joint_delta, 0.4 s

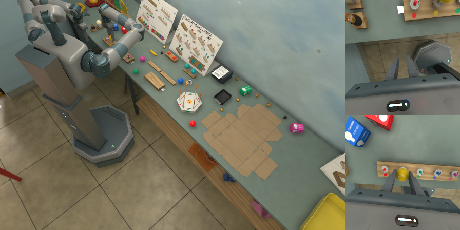R joints 81 0 -83 86 -100 96 109, 565 122 81, 0 0 -100, -41 -91 0, 43. L joints 103 61 -113 132 87 -77 53, 451 302 82, 0 0 -100, -29 -96 0, 25. Torso joints 642. Base. Camera -551 -1046 1364, 46 24 -85, 48 -88 1

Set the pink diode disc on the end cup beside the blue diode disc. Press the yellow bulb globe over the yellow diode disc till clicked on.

R487501489496487487496490 B500500500
